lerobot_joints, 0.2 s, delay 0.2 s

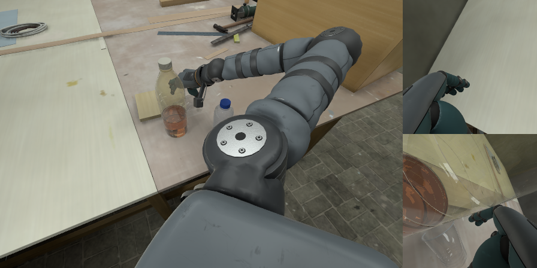R joints 72 117 -100 109 56 -17 14, 315 -542 76, 14 -34 -93, 99 0 14, 96, tips 15 -11 123, 24 103 125, 6 105 125, -10 40 66, -21 39 60. L joints 100 11 -73 80 -118 96 -116, 522 -24 286, 0 0 -100, -100 0 0, 96, tips 15 12 123, 21 -106 124, 4 -106 125, -13 -107 122, -28 -104 102. Torso joints 756. Camera 79 -72 530, 21 -56 -80, -94 -35 0
{"right_j1.pos": 71.9, "right_j2.pos": 116.6, "right_j3.pos": -100.0, "right_j4.pos": 108.6, "right_j5.pos": 56.0, "right_j6.pos": -16.9, "right_j7.pos": 14.2, "right_grip.pos": 100, "right_thumb_x.pos": 15.1, "right_thumb_y.pos": -11.1, "right_thumb_z.pos": 123.4, "right_index_x.pos": 23.7, "right_index_y.pos": 102.9, "right_index_z.pos": 125.0, "right_middle_x.pos": 6.1, "right_middle_y.pos": 105.0, "right_middle_z.pos": 125.3, "right_ring_x.pos": -10.0, "right_ring_y.pos": 40.0, "right_ring_z.pos": 65.9, "right_little_x.pos": -21.0, "right_little_y.pos": 39.4, "right_little_z.pos": 59.9, "left_j1.pos": 100.3, "left_j2.pos": 10.5, "left_j3.pos": -72.9, "left_j4.pos": 80.2, "left_j5.pos": -118.1, "left_j6.pos": 96.1, "left_j7.pos": -115.8, "left_grip.pos": 100, "left_thumb_x.pos": 15.0, "left_thumb_y.pos": 12.0, "left_thumb_z.pos": 123.1, "left_index_x.pos": 21.1, "left_index_y.pos": -105.6, "left_index_z.pos": 124.2, "left_middle_x.pos": 3.9, "left_middle_y.pos": -106.2, "left_middle_z.pos": 125.3, "left_ring_x.pos": -12.6, "left_ring_y.pos": -106.9, "left_ring_z.pos": 121.5, "left_little_x.pos": -28.2, "left_little_y.pos": -104.4, "left_little_z.pos": 102.2, "t1.pos": 755.6}

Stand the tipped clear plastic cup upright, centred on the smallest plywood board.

{"right_j1.pos": 84.6, "right_j2.pos": 112.8, "right_j3.pos": -115.5, "right_j4.pos": 105.1, "right_j5.pos": 40.4, "right_j6.pos": -15.9, "right_j7.pos": 25.4, "right_grip.pos": 63, "right_thumb_x.pos": 15.2, "right_thumb_y.pos": 9.5, "right_thumb_z.pos": 124.3, "right_index_x.pos": 23.6, "right_index_y.pos": 79.7, "right_index_z.pos": 125.4, "right_middle_x.pos": 6.0, "right_middle_y.pos": 84.3, "right_middle_z.pos": 125.3, "right_ring_x.pos": -10.4, "right_ring_y.pos": 39.8, "right_ring_z.pos": 66.2, "right_little_x.pos": -21.1, "right_little_y.pos": 38.8, "right_little_z.pos": 59.8, "left_j1.pos": 100.3, "left_j2.pos": 10.6, "left_j3.pos": -72.8, "left_j4.pos": 80.2, "left_j5.pos": -118.0, "left_j6.pos": 96.1, "left_j7.pos": -115.8, "left_grip.pos": 100, "left_thumb_x.pos": 15.0, "left_thumb_y.pos": 12.0, "left_thumb_z.pos": 123.1, "left_index_x.pos": 21.1, "left_index_y.pos": -105.6, "left_index_z.pos": 124.2, "left_middle_x.pos": 3.9, "left_middle_y.pos": -106.2, "left_middle_z.pos": 125.3, "left_ring_x.pos": -12.6, "left_ring_y.pos": -106.9, "left_ring_z.pos": 121.5, "left_little_x.pos": -28.2, "left_little_y.pos": -104.4, "left_little_z.pos": 102.2, "t1.pos": 755.6}
